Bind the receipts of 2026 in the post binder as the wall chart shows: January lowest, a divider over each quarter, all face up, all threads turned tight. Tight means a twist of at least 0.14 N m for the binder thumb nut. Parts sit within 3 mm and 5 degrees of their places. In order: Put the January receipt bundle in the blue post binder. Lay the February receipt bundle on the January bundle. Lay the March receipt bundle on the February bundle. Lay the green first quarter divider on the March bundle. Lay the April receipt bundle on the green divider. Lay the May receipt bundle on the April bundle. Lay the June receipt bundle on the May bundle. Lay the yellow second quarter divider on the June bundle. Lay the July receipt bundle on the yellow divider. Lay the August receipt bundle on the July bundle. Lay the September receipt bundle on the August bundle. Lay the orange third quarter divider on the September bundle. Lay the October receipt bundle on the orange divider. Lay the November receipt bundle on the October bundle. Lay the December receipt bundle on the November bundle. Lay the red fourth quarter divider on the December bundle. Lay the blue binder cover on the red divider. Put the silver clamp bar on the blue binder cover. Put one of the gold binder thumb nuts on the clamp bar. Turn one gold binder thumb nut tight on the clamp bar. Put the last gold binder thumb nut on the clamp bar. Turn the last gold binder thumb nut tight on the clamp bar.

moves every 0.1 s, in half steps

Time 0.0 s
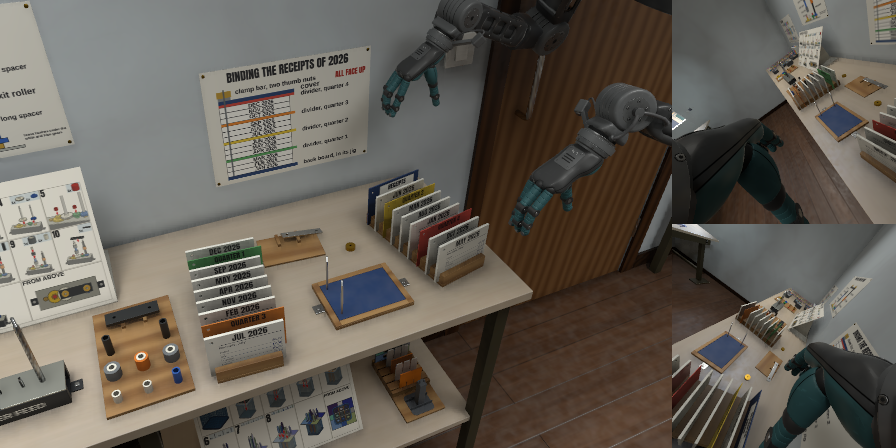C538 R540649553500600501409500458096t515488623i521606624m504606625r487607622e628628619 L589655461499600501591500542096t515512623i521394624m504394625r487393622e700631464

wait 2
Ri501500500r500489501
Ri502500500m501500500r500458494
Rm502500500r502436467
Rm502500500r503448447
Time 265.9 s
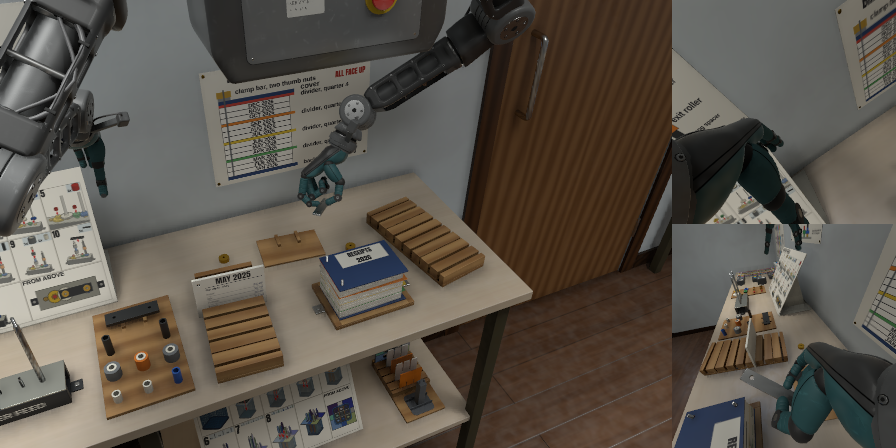C538 R490689508516581444402522504005t518532607i518559607m506545562r490543555e579593543 L382655489501600501540500408096t515512623i521394624m504394625r487393622e404586379

R523498441495462514500
R524496440495462514500
R524498440495462514500
R526498441496462516500
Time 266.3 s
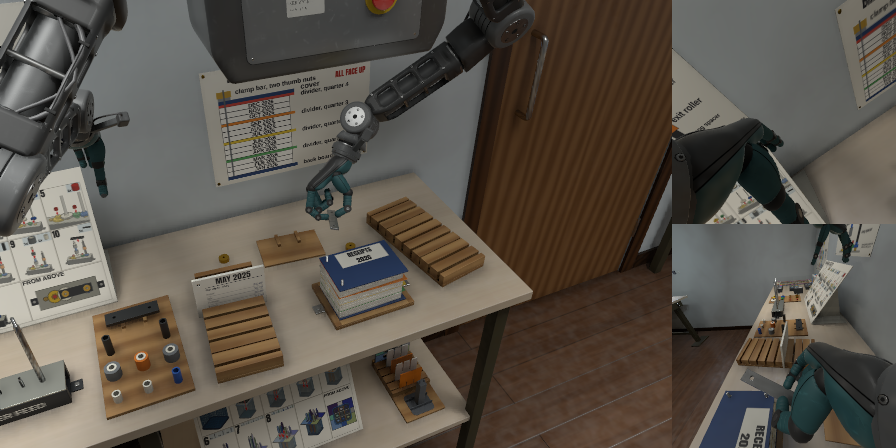C538 R495688496522582447403511477005t518532607i518559607m506545562r490543555e579594542 L382655489501600501540500408096t515512623i521394624m504394625r487393622e404586379

R524500443496462516500e489510497
R523506447497466511500
R519518454499476507500
R517530459497488503500
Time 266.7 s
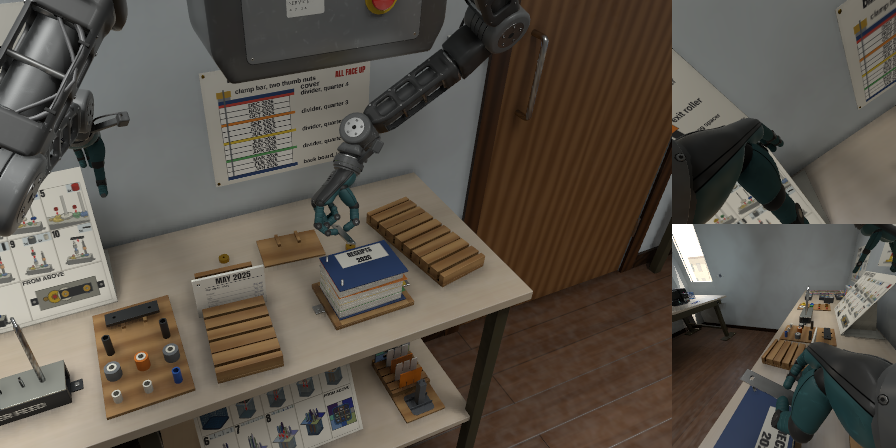C538 R500691485527583450410504457005t518532607i518559607m506545562r490543555e576596540 L381655489501600501540500408096t515512623i521394624m504394625r487393622e404586379

R516538463
R511534474
hold
hold
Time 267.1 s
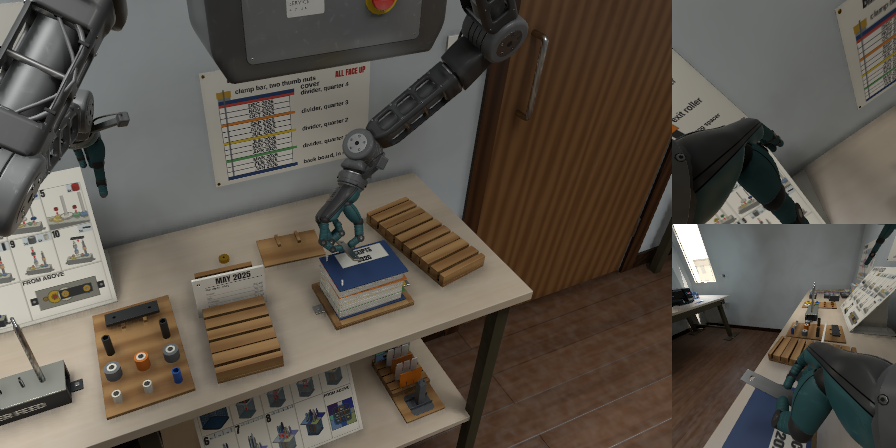C538 R502696481527582450410503457005t518532607i518559607m506545562r490543555e575600537 L382655489501600500540500408096t515512623i521394624m504394625r487393622e404586379

R500500503
hold
R499500499503500500500
R494502494516498501500
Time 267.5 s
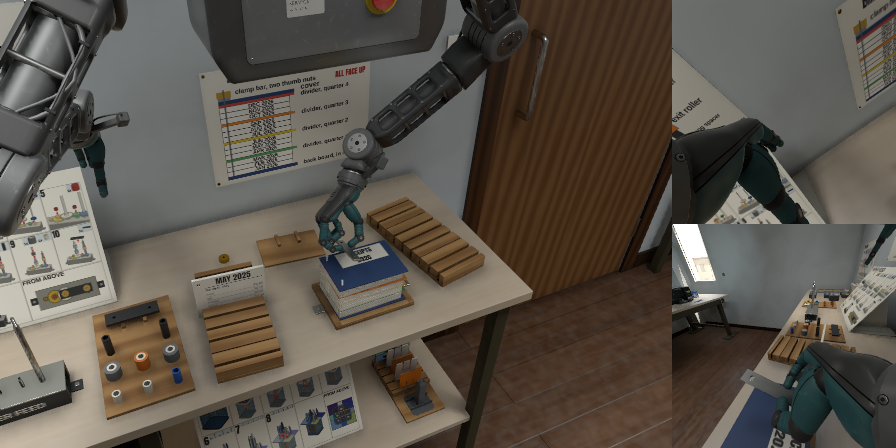C538 R501696481527583451410504457005t518532607i518559607m506545562r490543555e575600537 L382655489501600501540500408096t515512623i521394624m504394625r487393622e404586379

R486504489527496501500
R480506483535494501500
R476510485535494501500
R474514484537494502500
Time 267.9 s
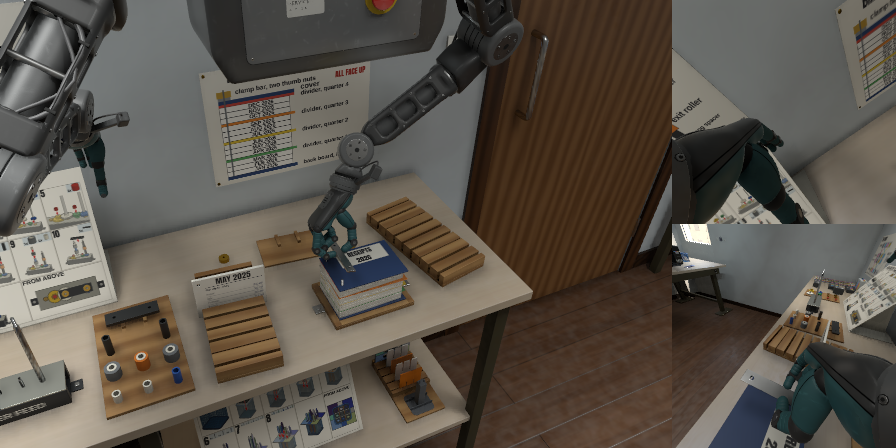C538 R498698479528591470411513455005t518532607i518559607m506545562r490543555e573601536 L381655489501600500540500408096t515512623i521394624m504394625r487393622e404586379

R474518484535496501500
R481512488524498501500
hold
Rt500505496i501497499
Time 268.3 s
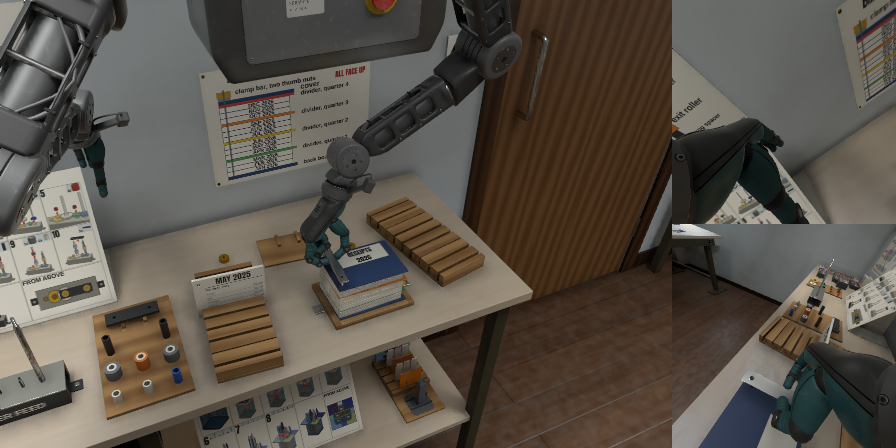C538 R495701478528595486412520457005t518532607i518559607m506545562r490543555e572606531 L382655489501600501540500408096t515512623i521394624m504394625r487393622e404586379

R500500503
Re494498506
hold
hold
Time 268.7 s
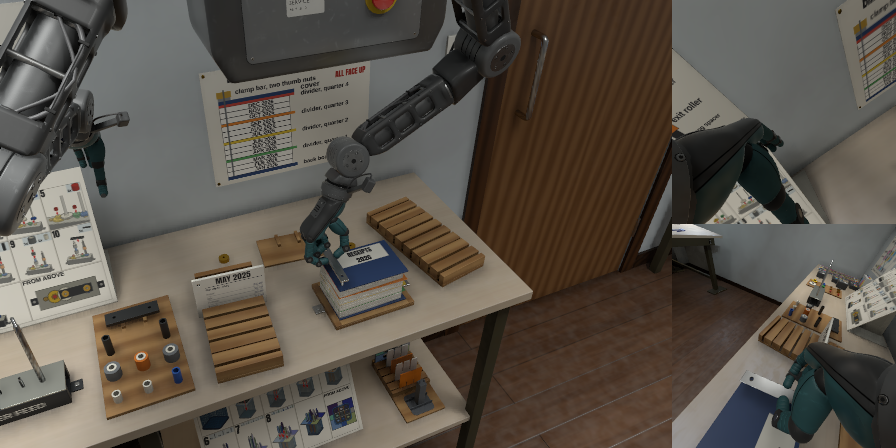C538 R494701478528595487412520457005t518533606i519560608m506545562r490543555e571606531 L381655489501600501540500408096t515512623i521394624m504394625r487393622e404585379

hold
R501500499
hold
R500504500497500497500
R499506501494502494500
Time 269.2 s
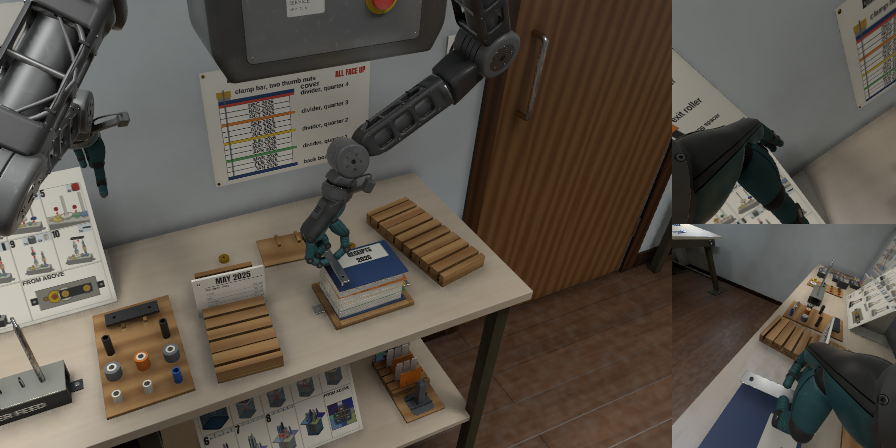C538 R495701478529595486412520456005t518533606i519560608m506545562r490543555e571606532 L382655489501600501540500408096t515512623i521394624m504394625r487393622e404586379

R499508501
R500506500
hold
hold
hold
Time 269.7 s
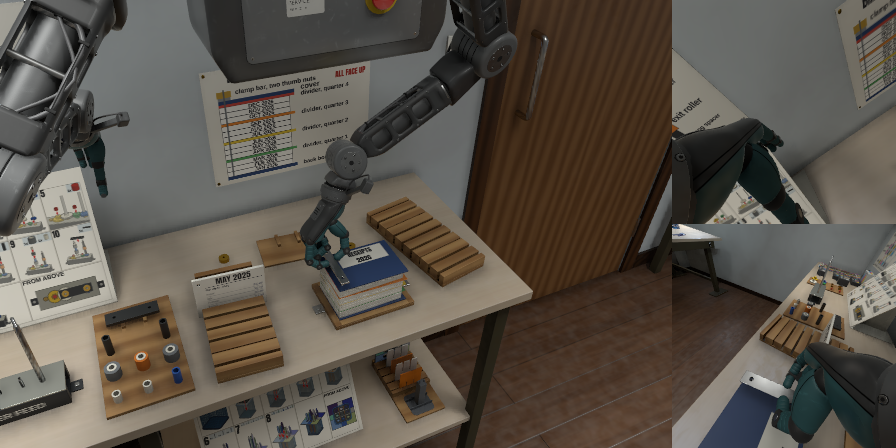C538 R495702478530594484412521457005t518533606i519560608m506545562r490543555e570606532 L382655489501600501540500408096t515512623i521394624m504394625r487393622e404586379

R500502500
R500504500
R500508500
R500508500
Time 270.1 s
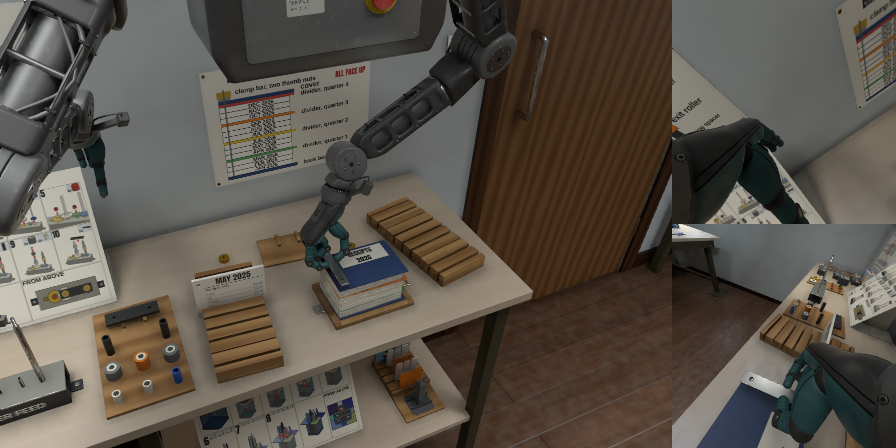C538 R495703478530594484412521457005t518533606i519560608m506545562r490543555e569606532 L382655489501600501540500408096t515512623i521394624m504394625r487393622e404586379

R500510500
R500510500
R500510500
R500508500
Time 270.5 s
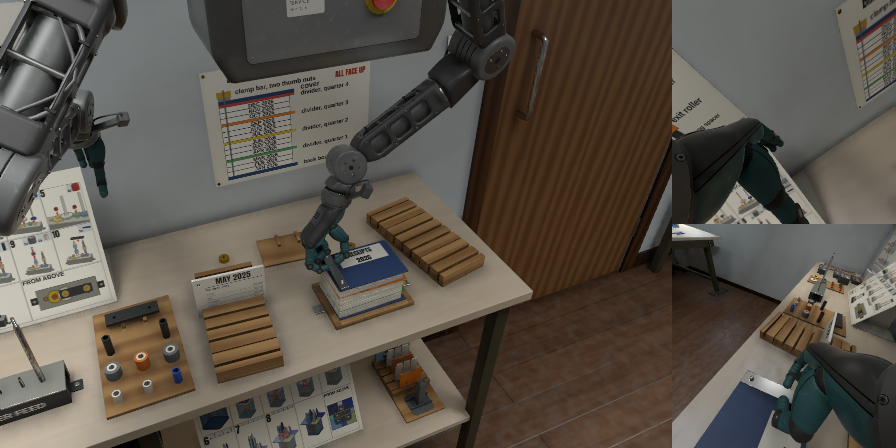C538 R495705478530594484412521457005t518533606i519560608m506545562r490543555e569607531 L382655489501600501540500408096t515512623i521394624m504394625r487393622e404586379

R500506500
hold
Rt500503498
hold
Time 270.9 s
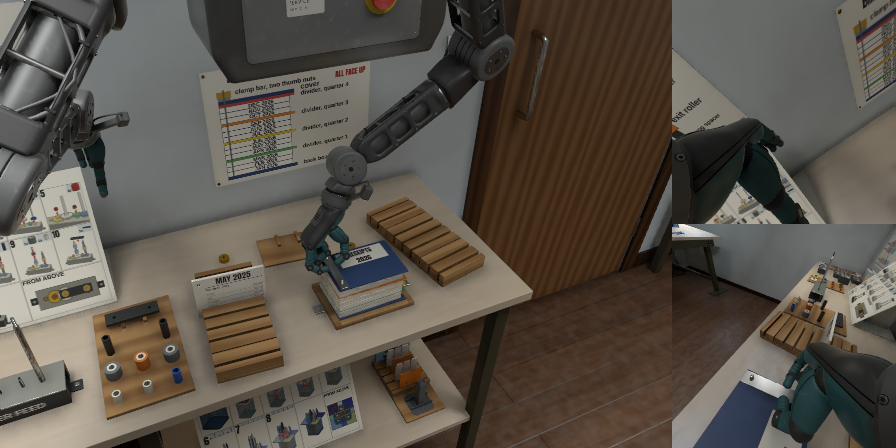C538 R495706478530594484412521457005t518533606i519560608m506545562r490543555e568607531 L382655489501600501540500408096t515512623i521394624m504394625r487393622e404586379

hold
Rt500502499i500498500
Rt500500499i500499500
Rt500498500i500502500
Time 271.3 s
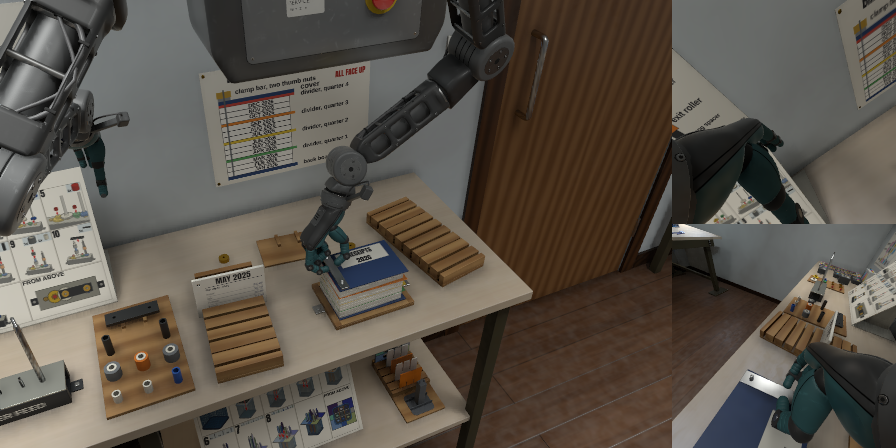C538 R495706478530594484412521457006t518532606i519561608m506545562r490543555e568607531 L382655489501600501540500408096t515512623i521394624m504394625r487393622e404586379

Rt500496500i500504499
Rt499492501i499508499m500499503r500499503
Rt499494501m500499506r500499505
R500502500t499497500i499504500r500499505
